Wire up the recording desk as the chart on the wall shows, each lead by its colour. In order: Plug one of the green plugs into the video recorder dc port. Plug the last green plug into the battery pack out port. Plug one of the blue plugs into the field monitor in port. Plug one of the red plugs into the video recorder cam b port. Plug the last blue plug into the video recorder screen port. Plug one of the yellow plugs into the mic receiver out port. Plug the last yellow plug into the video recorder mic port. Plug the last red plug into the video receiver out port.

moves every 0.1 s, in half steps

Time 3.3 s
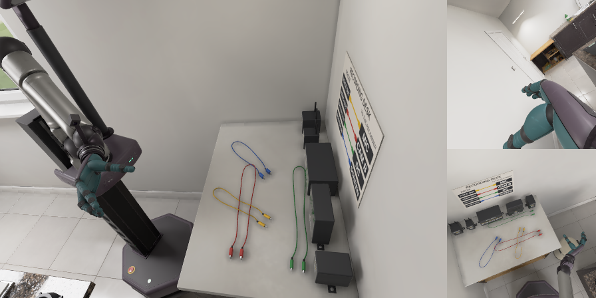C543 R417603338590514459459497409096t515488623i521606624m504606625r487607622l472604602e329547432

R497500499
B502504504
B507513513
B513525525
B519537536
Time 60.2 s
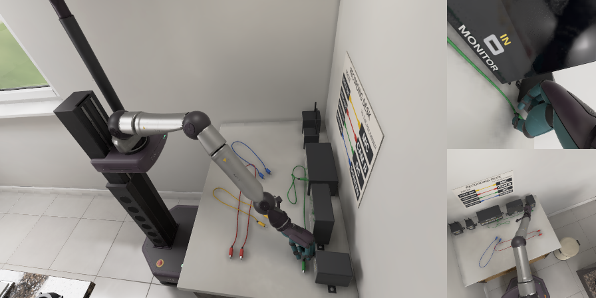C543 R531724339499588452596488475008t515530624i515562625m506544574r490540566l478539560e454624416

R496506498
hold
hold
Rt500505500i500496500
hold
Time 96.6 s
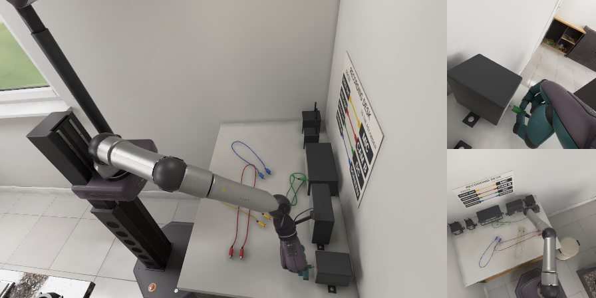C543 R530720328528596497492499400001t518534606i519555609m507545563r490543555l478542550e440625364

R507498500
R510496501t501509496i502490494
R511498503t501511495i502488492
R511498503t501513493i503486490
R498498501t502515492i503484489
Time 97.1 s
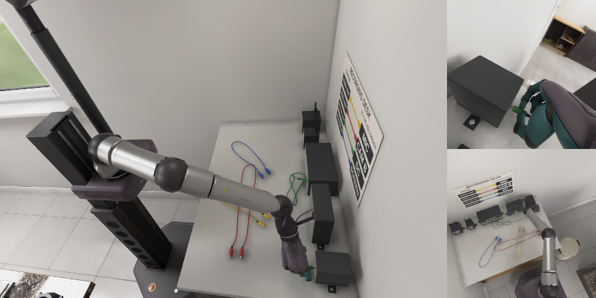C543 R531721328528596497491499400000t517535606i520555609m507545563r490543555l478542550e441627364

R497496507i502483487
hold
hold
R498498504
hold
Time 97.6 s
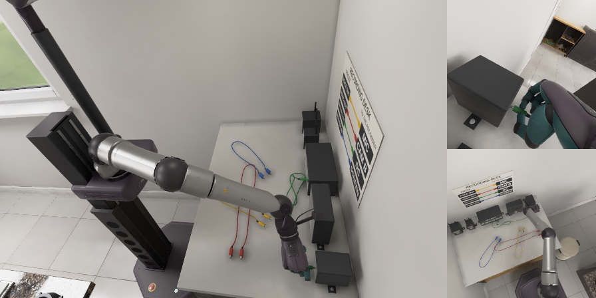C543 R531721328528596497491499400000t517535606i519555609m507545563r490543555l478542550e441626364

R499498505t503517490i504481486
R502496508t504522486i505477481
R505496509t504523485
R508496509t504524484i506476480
R511496510
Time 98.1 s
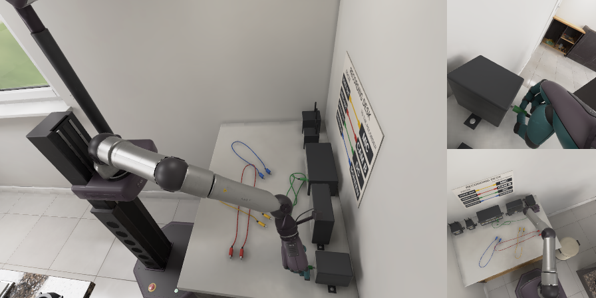C543 R531720328528596497491499400000t517535606i518555609m507545563r490543555l478542550e441626365

R514496508
R517496508
R519494507
R520494509
R521494508501498497500
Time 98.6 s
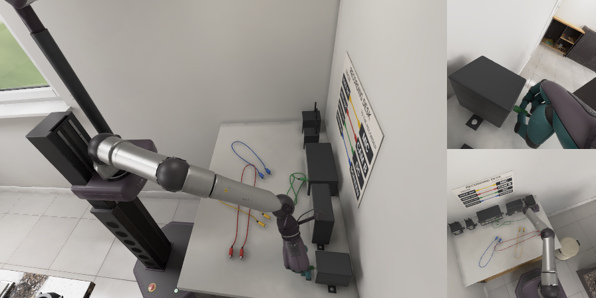C543 R532721328528596496491499400000t516536606i518556609m507545563r490543555l478542550e442628366

R523494507
R519494507
hold
hold
hold
R507494507
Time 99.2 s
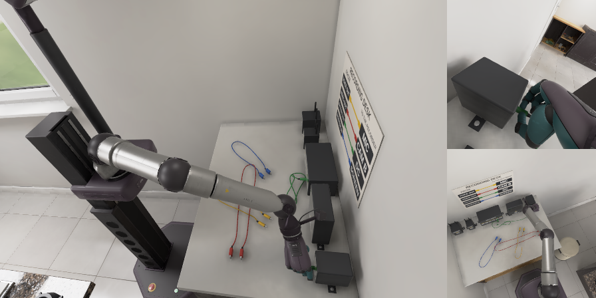C543 R533721328528596497490499400000t516536606i518556609m507545563r490543555l478542550e442629367

R500494507t504518489i505480486
Rt501507497i501492496
R500494507t500499500i500501500
Rt500497500i500503500
R501496506t500494501i500504499
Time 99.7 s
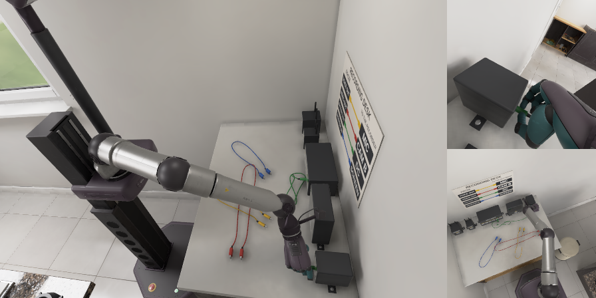C543 R534720329529596497491499400002t516535606i518559610m507545563r490543555l478542550e442627366

R498492504t500490501i499510498m500499505r500498504l500498503
R495484503t501494500i499509497m500498507r500499504
R488468500t501498499m500498508r500498507l501498506
R480452503i500500499m500500506r500499504l501499503
R465434505i500498501m500500504e472430477
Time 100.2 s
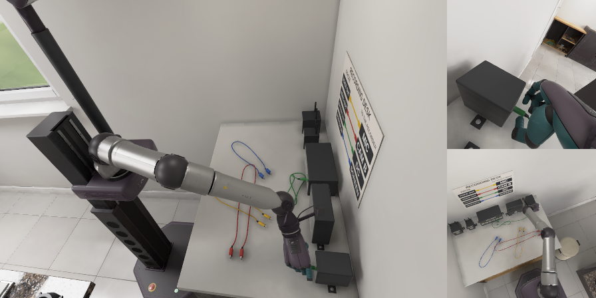C543 R533716329529596497492499400013t517528606i517569607m507543572r490541562l479540556e441623365

R449422508t501500500r500500502l500500502
R430422512l500500503
R415428514i500499500m500500501r500500502l500500502
R404436516r500500502l500500502e438398479
R402444516e436406483
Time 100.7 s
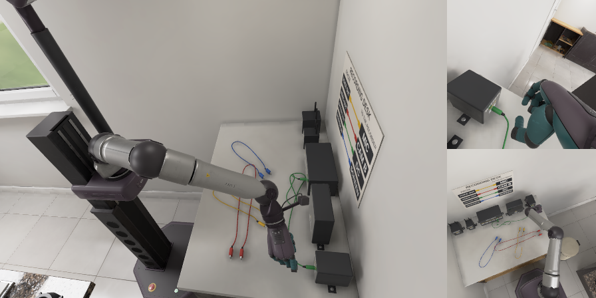C543 R519702331529596497492499400012t518528606i517566608m507543574r490540565l478539559e431603360

R412454514e443424488
R430466512
R454478509
hold
hold
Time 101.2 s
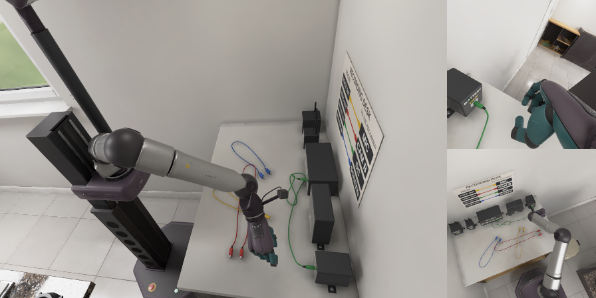C543 R507696333529596497492499400012t518528606i517566608m507543574r490540566l478539560e423591358

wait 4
R497498499
hold
hold
Rt500499501i500501502
Rt500494509i498509511
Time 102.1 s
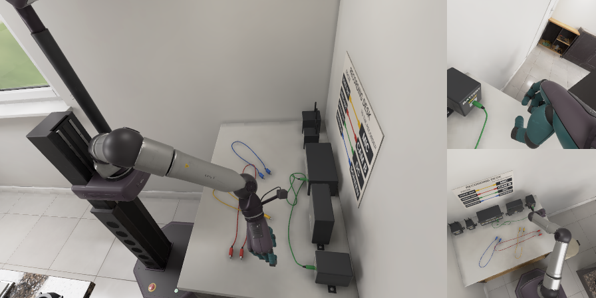C543 R506695333529596497492499400013t518527607i517567610m507543574r490540566l478539560e423591358

Rt500480517i497523517
Rt499469516i498531513
Rt500468507i500524504
Rt498480500i501515498
Rt498491498
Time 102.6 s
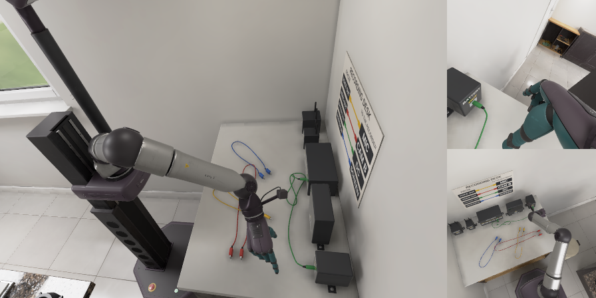C543 R506695333529596497492499400069t516489624i515602625m507543574r490540566l478539560e423591358

hold
hold
R498486508503494505500t500512501i500488501
R499476517507486512500t500511502i500489502
R499470529513476518500t500514501i500487501
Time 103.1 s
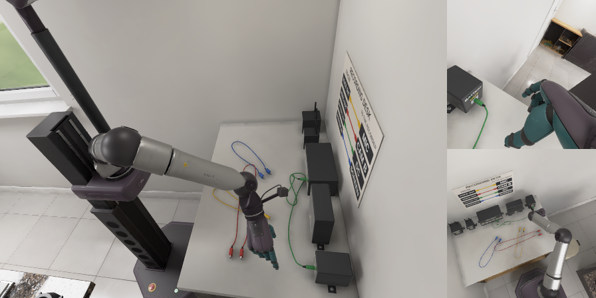C543 R506693334525597500496501400056t515498625i515595625m507543574r490540566l478539560e422590358

R500474538516468523500t500511500i500488500
R499480545519464524500t500509500i500489500
R501486548520462525500t500510500i500490500
R501488551519460524500t500510500i500489500e491512482
R502492553519458524500t500509500i500489500e493516481
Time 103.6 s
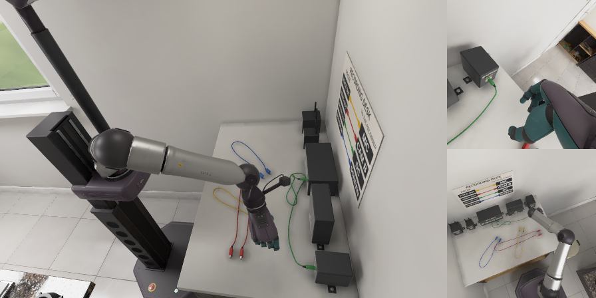C543 R506690344507598516519515403031t515514625i515576626m507543574r490540566l478539560e419589356

R499494557519458524500t500509500i500488500e497520483
R501496558518456522500t500509500i500494500e503522486
R500496561517456520500t500503500e504522488
R501498563517456520500t501511498i502487497m500500499r500500499l501500499
R500500566516454518500t500504500i500498500m499500500r500500501l501500500
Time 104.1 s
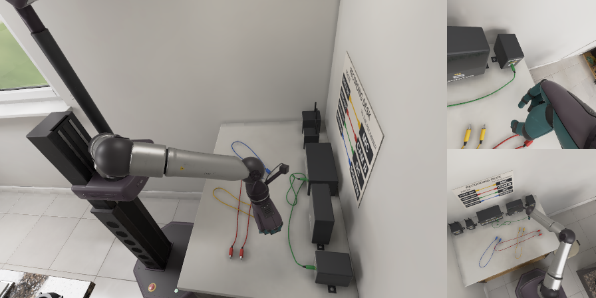C543 R505690356485595526543530415011t516527624i516562624m507543574r490540565l479539559e419593353

R500502568515454517500t500512497i501490497m500500499r500500499l500500499
R500502573516452514500t499499500i499505501m500500501r500500501l500500501
R498504577515452512500i499505501e515524498
R499504578513452511500e516524500
R498504581510452508500e517522501
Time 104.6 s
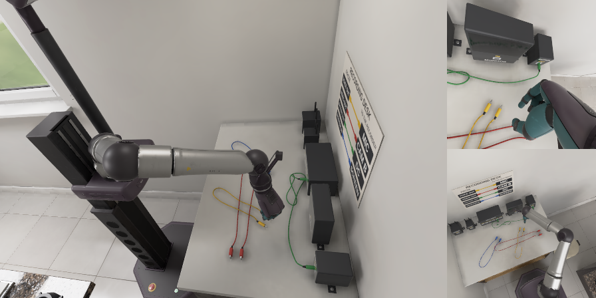C543 R505690371467590527565543437013t515527624i515566625m506543575r490540566l479539560e421597353

R496506585508450505500e518518506
R495508588505450501500e517514508
R494508590503450498500e516508511
R494508590500450496500e517506513
R494510593498450492500e520502518
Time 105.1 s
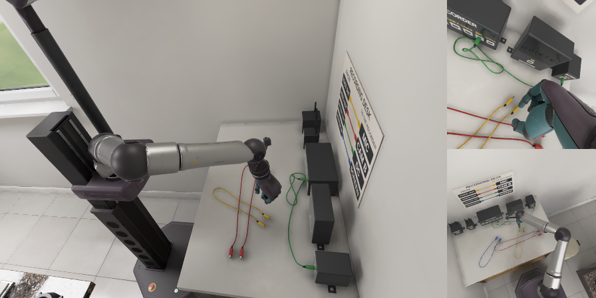C543 R504692388459590516582544463013t515527624i515566626m506543575r490540566l479539560e424599355

R493512591493450488500e519498519
R492512590491452485500
R490510588488454484500
R491512585486456481500
R491512585483456480500e521482539
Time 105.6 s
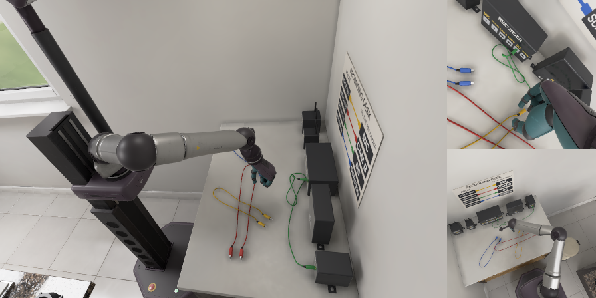C543 R502695404467594497594533489013t515527624i515566626m506543575r490540566l479539560e428597360

R491514581482458478500e523482542
R489514577479460478500e524482546
R490514576478460476500e527482552
R489514575475462475500e529484555
R490516572474464473500e531490558
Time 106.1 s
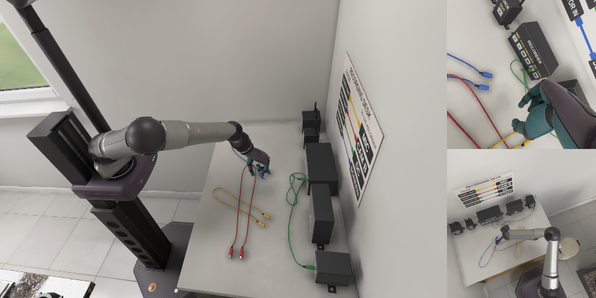C543 R501698419486596475598518512013t515527624i515566626m506543575r490540566l479539560e433593370

R489516570474466473500e532496560
R488518568473466472500e535504561
R489520566472466473500e538512561
R489522566471468471500
R489526563469470472500
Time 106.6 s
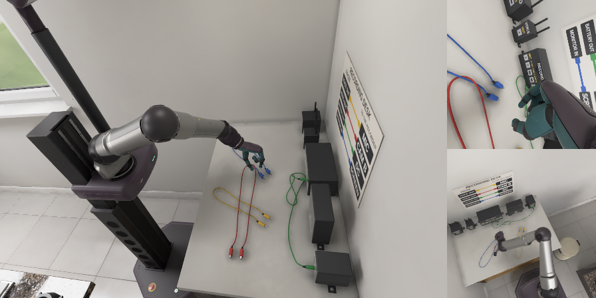C543 R501702432511589457594504533013t515527624i515566626m506543575r490540566l479539560e440594382

R489528563468472470500
R488532561468474470500
R490534556471476471500
R490536548473480475500
R492536537479484480500
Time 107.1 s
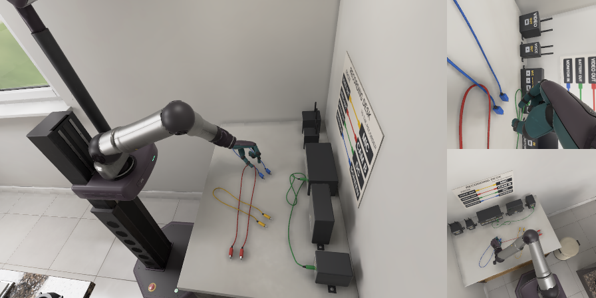C543 R500709442535575444588495548013t515527624i515566626m506543575r490540566l479539560e448602397

R493534527483488484500
R495526515
hold
hold
hold
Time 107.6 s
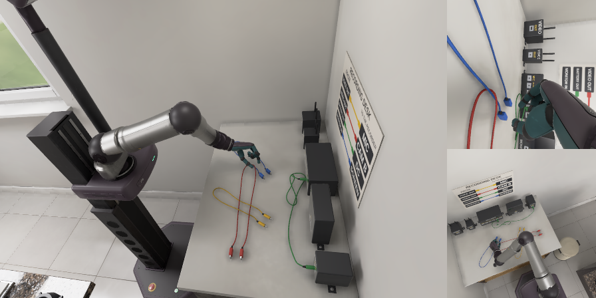C543 R499713445541569441585493552013t515527624i515566626m506543575r490540566l479539560e451607404

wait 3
R498498497
hold
hold
R504504488513500506500
R509510480523498511500
R514514473534496517500
R514516470538496519500e480502409
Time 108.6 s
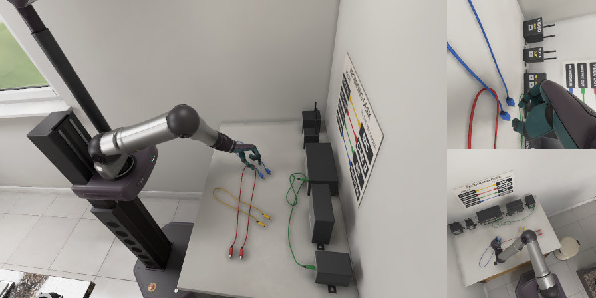C543 R501714443538577448585493552013t515527624i515566626m506543575r490540566l479539560e450607397

R514516470539494521500
R514516473538496519500
R511522477527496514500
R509530480
R504530488
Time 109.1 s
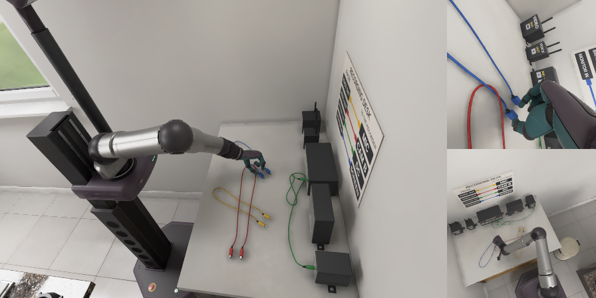C543 R503719439529590467585492553013t515527624i515566626m506543575r490540566l479539560e446609382

R502526492
R501516497502500499500
R499510498
hold
hold
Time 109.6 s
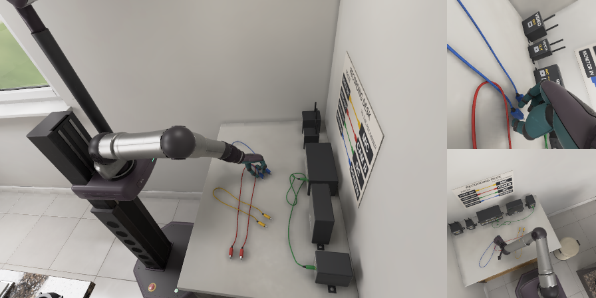C543 R504723438529590468585491552013t515527624i515566626m506543575r490540566l479539560e447612381

hold
Rt500504500i500495500
hold
Rt500504500i500494500
Rt500504500i501494500
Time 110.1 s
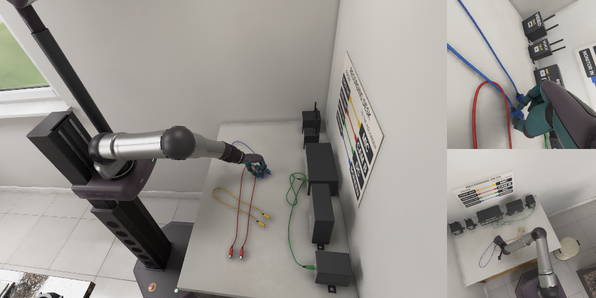C543 R504723438529590468585491552006t515531624i515561626m506543575r490540566l479539560e447613381

Ri501494500
Rt500503501i501494500
Rt500504500i500498499
Rt500503499i500495498m500500499r500500499l500500499
Rt501507497i501491496m500500497r500500497l500500498
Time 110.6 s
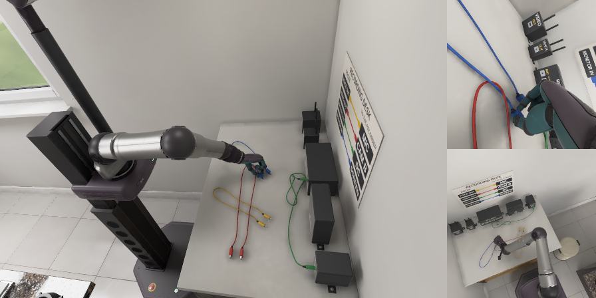C543 R504723438529590468585491552002t515533625i516557626m506543574r490540566l479539560e447613381

Rt501510496i502487496l501500497
Ri502489496m500500497r500500497
Rt501511497m500500497r500500497l501500497
Rm500500497
Rm500500497r500500497l500500498
Rm500500497r500500497l500500498
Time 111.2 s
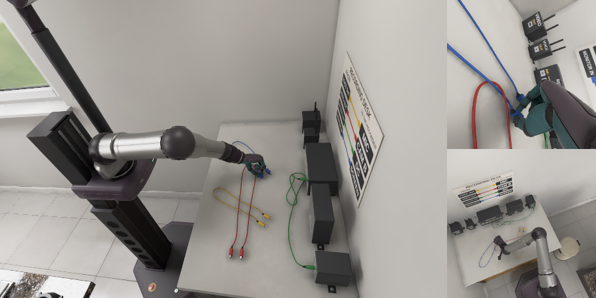C543 R504723438529590468585491552001t515533624i516555625m506543569r491540561l479539555e447613381

hold
Rm500500497r499501497l500501498
R497496499
R499486498m500500497l500501498
R498470497500496500500
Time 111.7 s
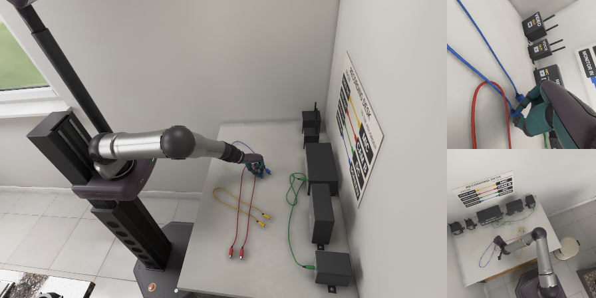C543 R504722438529590468585491553001t515533624i516555625m507544564r490541557l478541552e447612381

R500448493500490500500m500501498r500501499l500501499
R503430486500480500500
R505424478500468500500
R508430471500460500500r500502499
R510444466500454500500e449464435
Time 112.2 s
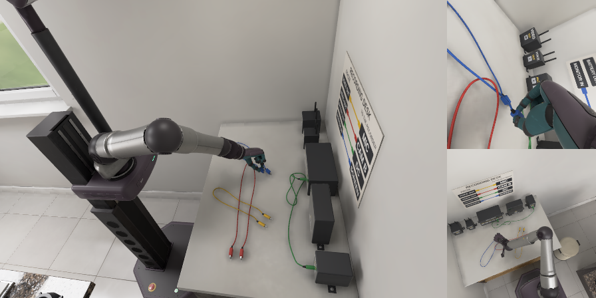C543 R506710435535590474574491567002t515533624i516555625m507545563r490543556l478542551e441601376

R511458465501450502500e452488429
R514472466501450502500e456506428
R517480466502448499500
R519488465502450499500
R519496465502450499500
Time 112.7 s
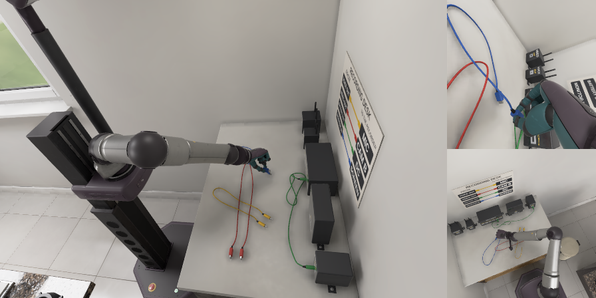C543 R509705429541590487547491588002t515533624i516555625m507545563r490543555l478542551e433600364

R520506464500450500500
R521516466500450500500e508516498
R525526464500450500500e521524511
R529538463502450499500e532532522
R533556466502454499500e543548532
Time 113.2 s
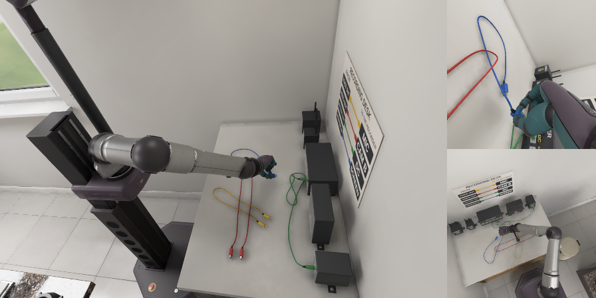C543 R515710423543590502514491599002t515533624i516555625m507545563r490543555l478542551e434604363

R534566472500462500500t502512497i501491497e547556539
R530566480500474500500e547556542
R523556488e538544540
R513542494500492500500e527534528
R505528497e518520522
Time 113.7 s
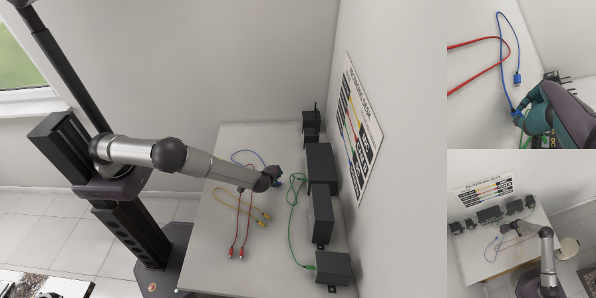C543 R520722420542590508499491600001t515534624i516556626m507545563r490543555l478542551e442613370

Re512510516
R499506498
hold
hold
hold
Rt501508497i502492497
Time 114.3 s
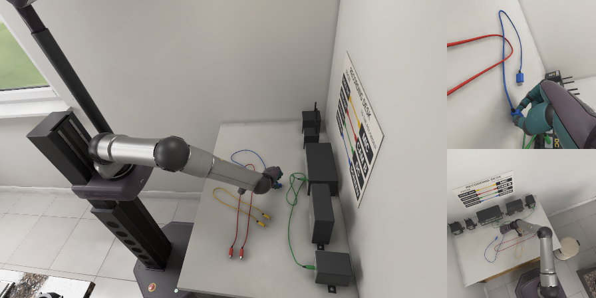C543 R520723420542590508499491600001t515534624i516556626m507545563r490543555l478542551e443614372

Rt500503499i500497499
Rt500499500i500501500
Rt500497500i499503500
Rt500495500i499505500
Rt500491500i499510500m500499505r500498504l501498502
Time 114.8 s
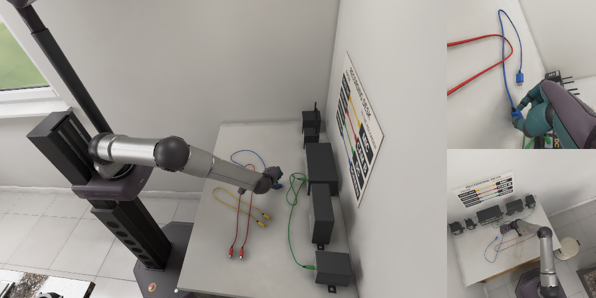C543 R520723420542590508499491600008t515530624i515561626m507545563r490543556l478542551e443614372

Rt500495500i499508500m500499504l501497503
Rt500498500i500504500m500499508r500498507l500498505
Rt500501500r500500504
Rm500500505r500500502l500500502
Rr500500502l501500502
Rm499500502
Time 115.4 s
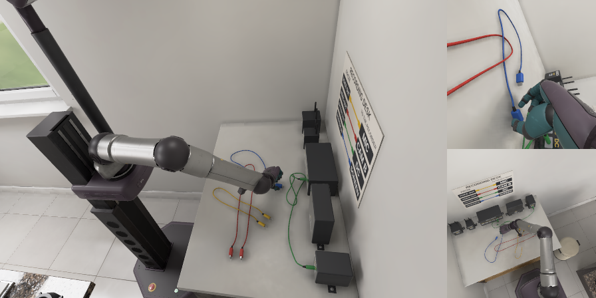C543 R520723420542590508499491600014t515527624i515567626m507543573r490541563l479539557e443614372

Rr500500502
R497496499r500500502l500500502e505494511
Re506494513
Rr500499501
hold
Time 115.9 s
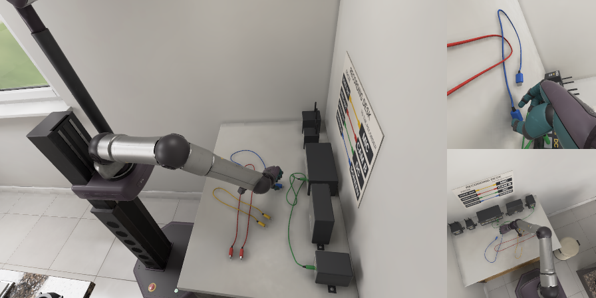C543 R520723420542590508499491600013t515527624i515567626m506543574r490540566l479539559e443613374

R497498499
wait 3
R497488499
R497476499e501478513
R497458499e499460522
R497444499501500497500
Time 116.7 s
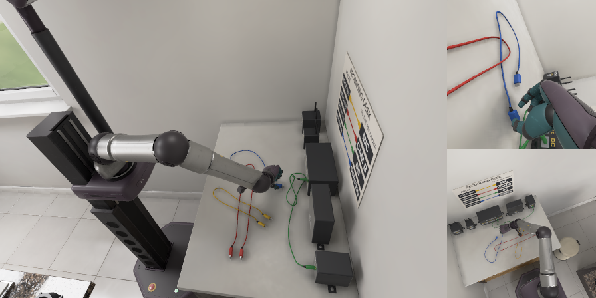C543 R520720420542590509499491600013t515527624i515567626m506543574r490540566l479539560e443610375

R487440498499502487500
R476444498499502475500
R466460498500504465500
R460476496498504459500
R460492496498502459500
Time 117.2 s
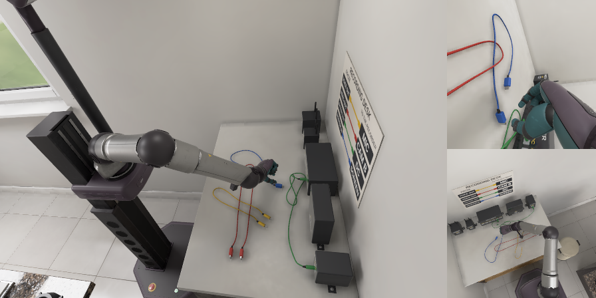C543 R517711420556582507499492600013t515527624i515567626m506543574r490540566l479539560e435604365

R465500496497502464500
R473510498498502471500
R481516500498502478500
R488514500
hold
